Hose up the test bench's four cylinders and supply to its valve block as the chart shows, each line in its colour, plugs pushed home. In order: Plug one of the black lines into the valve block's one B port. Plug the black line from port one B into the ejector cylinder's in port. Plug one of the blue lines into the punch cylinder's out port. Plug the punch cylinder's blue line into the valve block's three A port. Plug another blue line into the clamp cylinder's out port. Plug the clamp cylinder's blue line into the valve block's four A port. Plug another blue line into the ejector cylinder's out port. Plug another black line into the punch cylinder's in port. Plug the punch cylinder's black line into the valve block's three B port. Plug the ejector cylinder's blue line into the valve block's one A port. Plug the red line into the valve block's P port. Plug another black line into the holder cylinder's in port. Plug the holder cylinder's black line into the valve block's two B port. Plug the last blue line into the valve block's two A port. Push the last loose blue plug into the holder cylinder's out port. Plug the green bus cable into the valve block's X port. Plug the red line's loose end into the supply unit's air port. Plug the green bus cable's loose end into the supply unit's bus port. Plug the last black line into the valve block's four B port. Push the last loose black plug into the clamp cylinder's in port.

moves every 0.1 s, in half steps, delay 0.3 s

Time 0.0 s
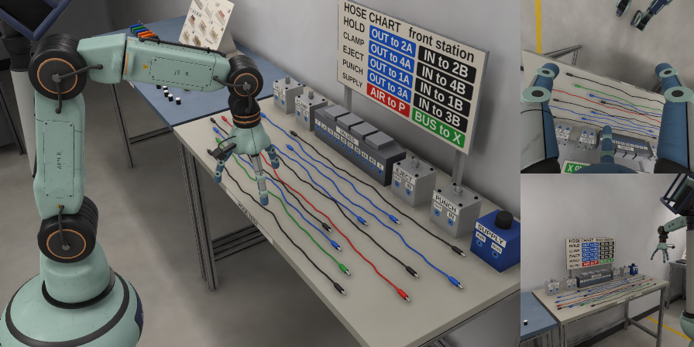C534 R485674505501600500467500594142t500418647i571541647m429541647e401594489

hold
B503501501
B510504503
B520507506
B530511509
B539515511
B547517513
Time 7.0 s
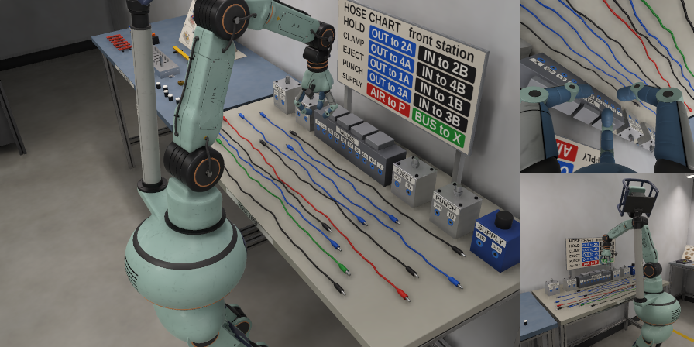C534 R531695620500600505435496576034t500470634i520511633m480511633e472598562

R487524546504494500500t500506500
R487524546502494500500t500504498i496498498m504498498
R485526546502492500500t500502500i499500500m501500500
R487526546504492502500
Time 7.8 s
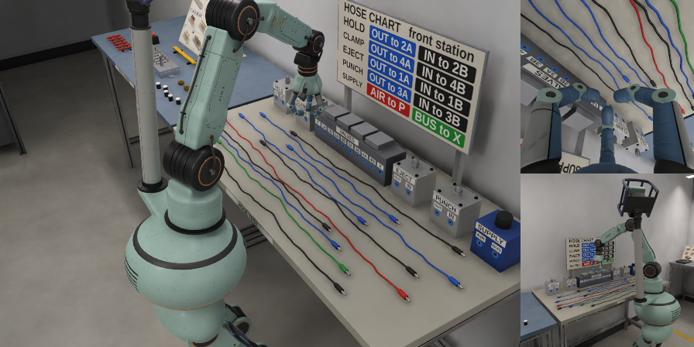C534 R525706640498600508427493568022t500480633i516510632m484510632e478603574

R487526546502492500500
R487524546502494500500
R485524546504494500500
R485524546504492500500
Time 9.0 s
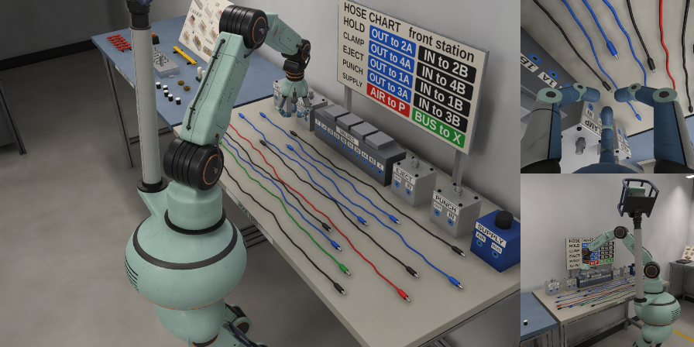C534 R515723671495599511416490554024t500480633i517510633m483510633e482618596

R496508514502498500500
R500502504
hold
hold
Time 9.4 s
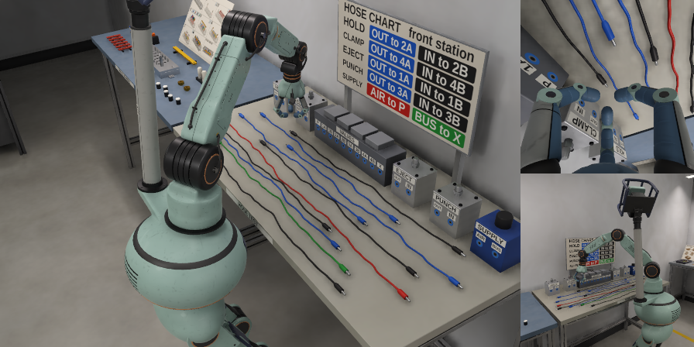C534 R513727679495599512415489551024t500480633i517510633m483510633e483623602

R510522500
R522546501500498500500
R530562503500496500500
R532566503500494500500
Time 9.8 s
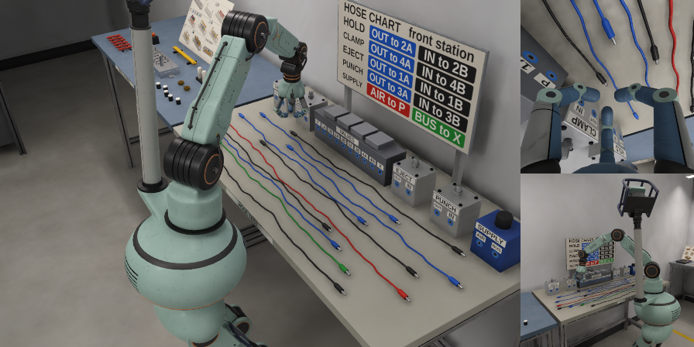C534 R513727679495599513414489551024t500480633i517510633m483510633e483623602

R524558503
R512546500
R504536500
R502530498
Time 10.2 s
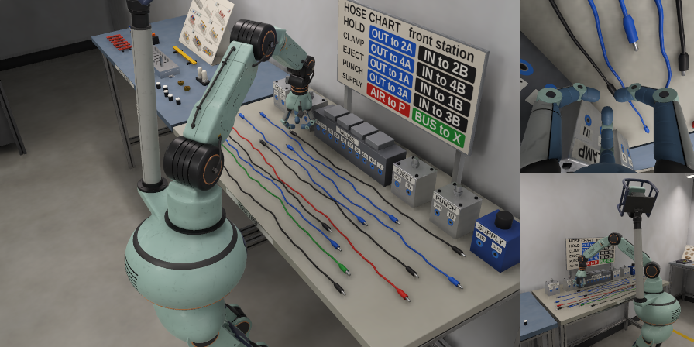C534 R519741679494599512413489548024t500480633i517510633m483510633e488631606

R500518500
hold
R500500500
hold
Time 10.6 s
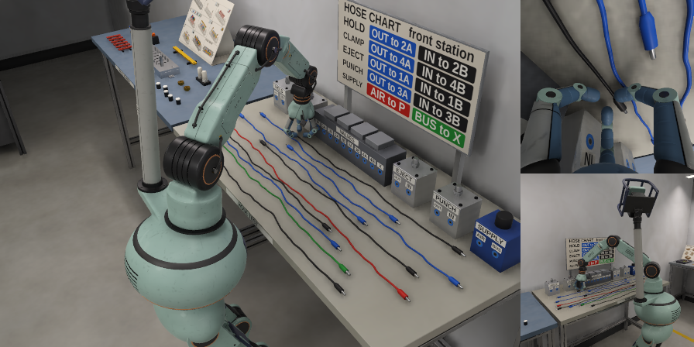C534 R520748679494599512413489548024t500480633i517510633m483510633e490636609

hold
R500504500
R500508500500498500500
R500510500
R500508500
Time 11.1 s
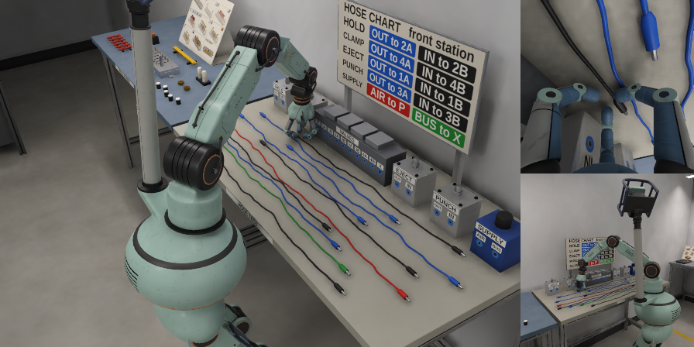C534 R520749679494599513413489548024t500480633i517510633m483510633e490636609

R500500500
hold
hold
R500500500
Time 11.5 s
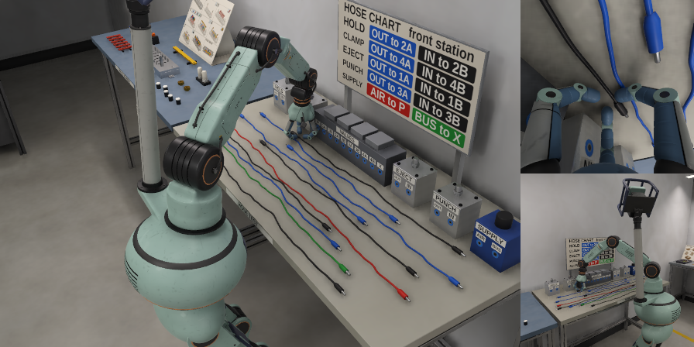C534 R520750679494599513412489547023t500481632i517510632m483510633e490637610

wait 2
R496500498502502500500t500505500i496498500m504498500
R494502494
Rt500505500i496498500m504498500
Rt500504500i496497500m504497500
R500502500t500504500m504497500
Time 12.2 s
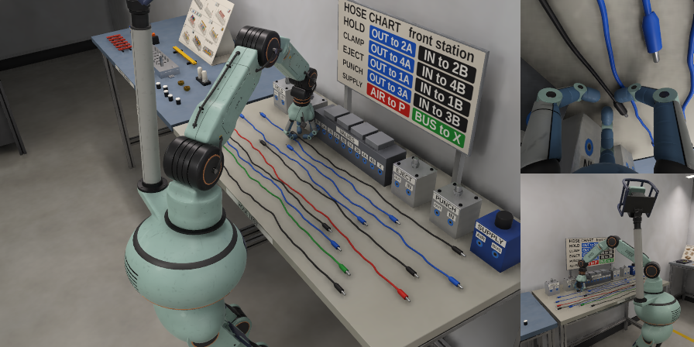C534 R520749679494599513413489548022t500481633i516509632m483509633e490636609

Rt500504500i496497500m504497500
Rt500504500i496497500m505498500
Rt500505500i496497500m505498500
Rt500505500i500499500m505498500
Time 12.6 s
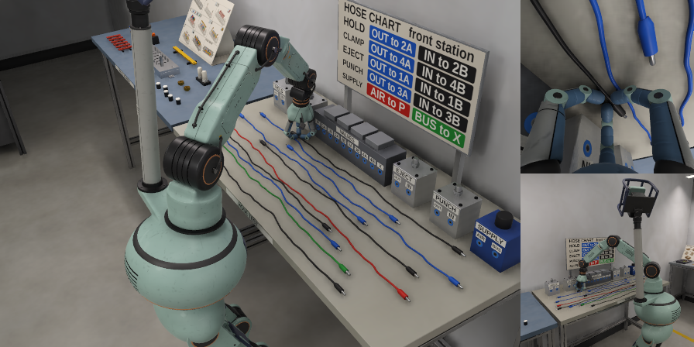C534 R519750678494599513413488548010t500488633i512507632m488506633e490636609

Rt500506499i500499499m505498499
Rt500502499m506498499
Rm506497499
hold
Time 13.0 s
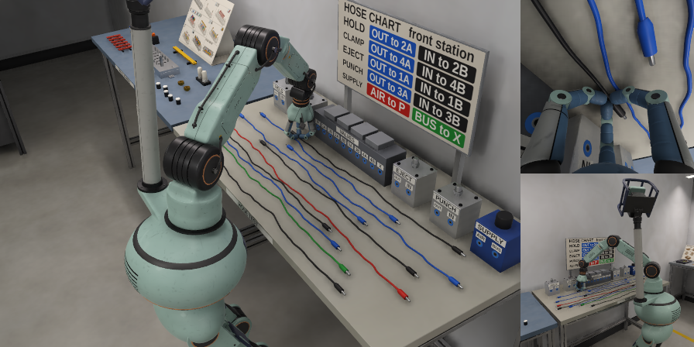C534 R519749678494599513413488548004t500491634i510507634m492504634e490636609

Rt500504497i496497497m503498497
Rt500507495i493496495m506497494
R500500500t500509495i491495494m508496493
R498480500t500508495i491495494
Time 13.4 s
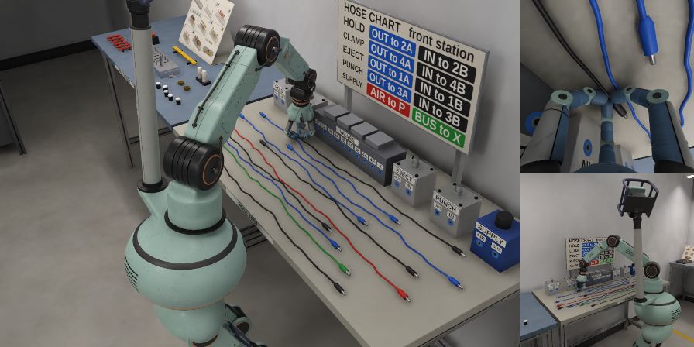C534 R520749678494599513413488548002t500492634i512507634m496502634e490636609

R496460498t500506496i493495495m507496495
R496450498t500504497i495496497m505497496
R496456498i496497497m504498497
R498474500
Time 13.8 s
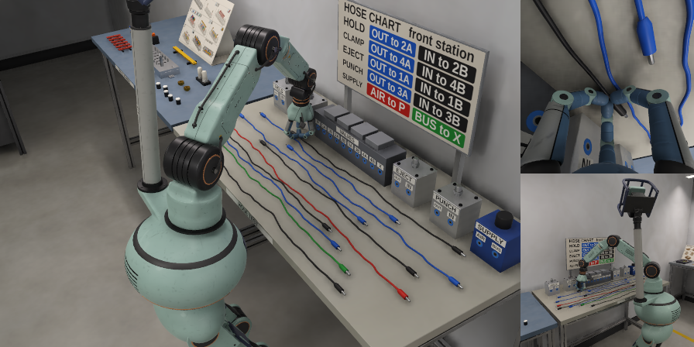C534 R519748678494599513413488548001t500493634i511507633m495503633e490635608

hold
hold
hold
R500494494500508500500t500506496i493495495m507496495
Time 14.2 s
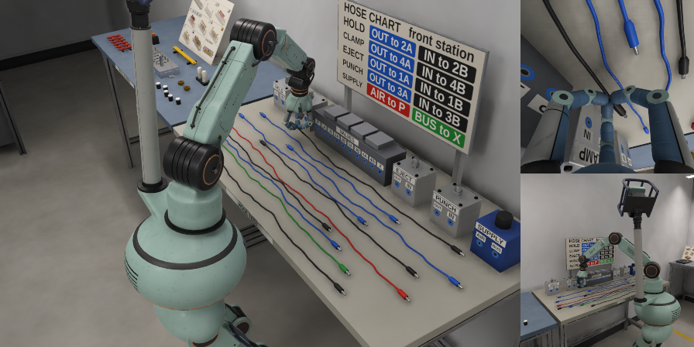C534 R519739678494599514413489548001t500493634i511507633m495503633e488630605

R498488488500518500500t500507495i491494494m509495493
R495484482500528500500
R493482478498534500500t500508495
R495482476498536500500
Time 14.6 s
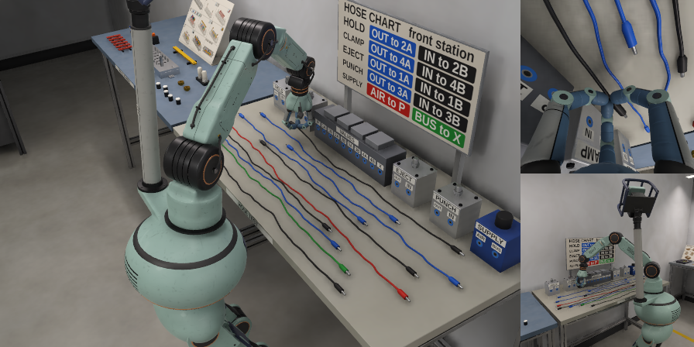C534 R519738677495599514415488552001t500493634i511507633m495503633e488629605

R497484476500536500500
R497486478500536500500
R497486478498538500500
R499488478498538502500
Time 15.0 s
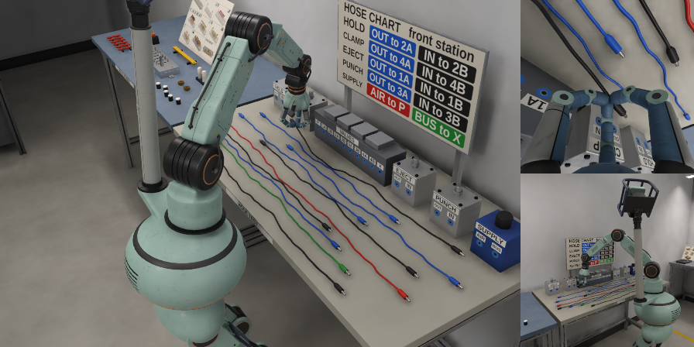C534 R518735672499599514431489572001t500493634i511507633m495503633e485624601

R501490480500536500500t500509493i490493492m511494491
R501492478500536500500t500508494i491494493m509495492
R501492478498538500500t500507495m509495493
R503496480498538500500i491494494
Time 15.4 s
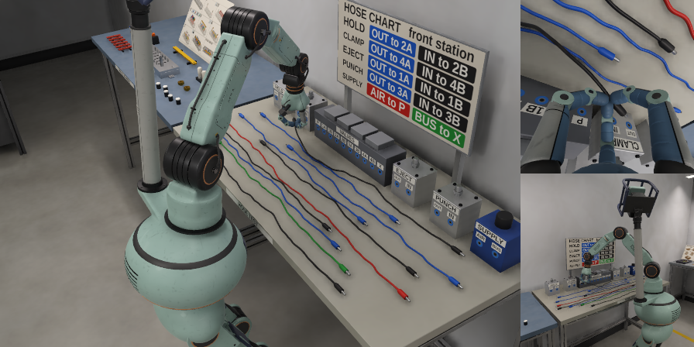C534 R517732667502599514454489588001t500494634i511507633m495503633e483619597

R503498482500536500500t500508494i490494493m510494492
R505500480500538500500t500507495i491494494m509495493
R507500480500538500500
R507502482500536500500
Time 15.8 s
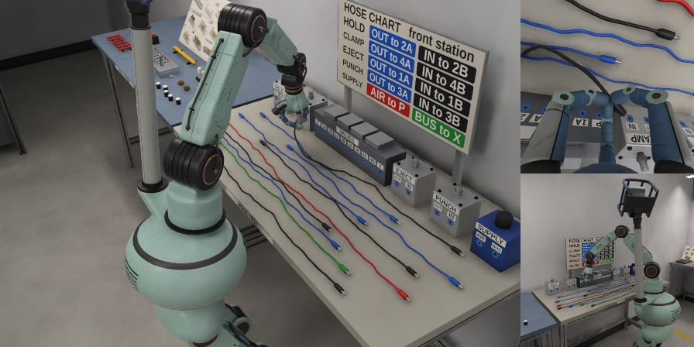C534 R518730663506599513481489598001t500494634i511507633m495503633e482616594

R507504482500536500500
R509506480500536502500
R511508480500536500500
R513510478500538500500
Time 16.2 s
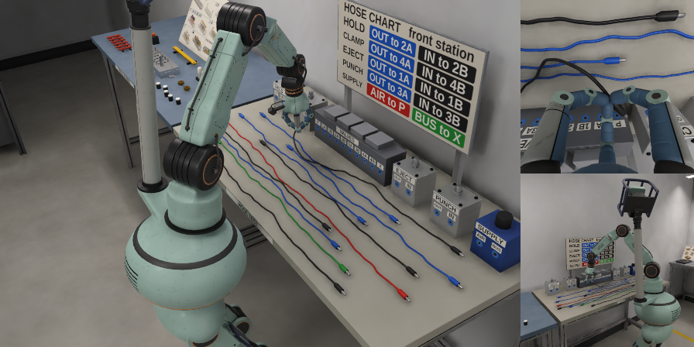C534 R519731659509599511510488599001t500494634i511507633m495503633e481615592

R513512478500538500500
R513512480500538500500
R514512484500536500500
R518512487500530500500
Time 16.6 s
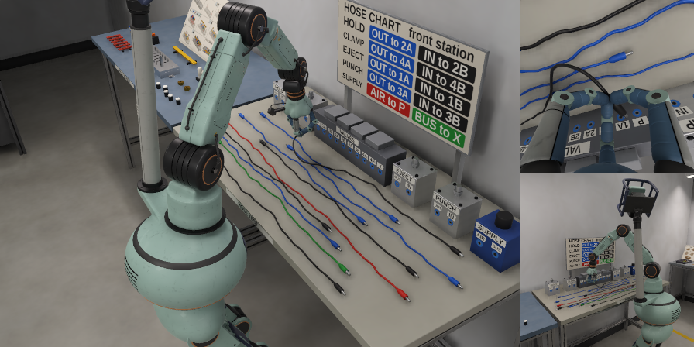C534 R522733654511599508537488592001t500494634i511507633m495503633e482614592

R522514489500520500500
R530520493500512500500
R534524497
R524516499
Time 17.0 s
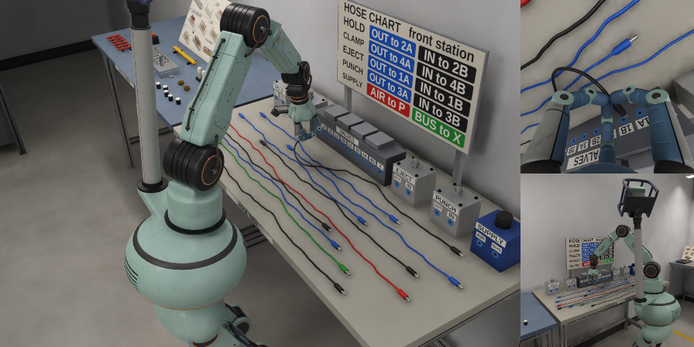C534 R525735651513599506557488581001t500494634i511507633m495503633e484615592

R508504500
hold
hold
hold
